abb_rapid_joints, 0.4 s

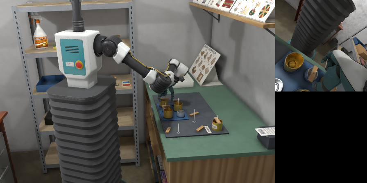R joints 5 51 94 88 -108 -102, 315 -410 103, 0 0 -100, -40 92 0, 44, tips 15 6 124, 15 87 126, 6 44 74, -10 40 66, -21 39 60. Torso joints 428. Base. Camera -1354 -829 850, 87 32 -37, 33 -94 -3
MoveAbsJ [4.9,51.3,93.9,87.7,-107.6,-102.3], vmax, fine, tool0;
g_MoveTo 44.0;
Set_thumb [15.0,6.3,124.2];
Set_index [14.9,87.0,125.6];
Set_middle [6.2,43.6,74.3];
Set_ring [-10.1,40.4,66.3];
Set_little [-21.0,39.3,59.7];
Set_torso [428.3];
Set_base [0.0,0.0,0.0];

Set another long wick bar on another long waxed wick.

MoveAbsJ [5.2,51.3,93.0,87.7,-107.8,-103.0], vmax, fine, tool0;
g_MoveTo 43.7;
Set_thumb [15.0,5.8,124.2];
Set_index [15.0,86.8,125.7];
Set_middle [6.2,43.5,73.6];
Set_ring [-10.1,39.7,65.6];
Set_little [-21.6,39.1,59.1];
Set_base [-5.5,-34.6,-7.6];
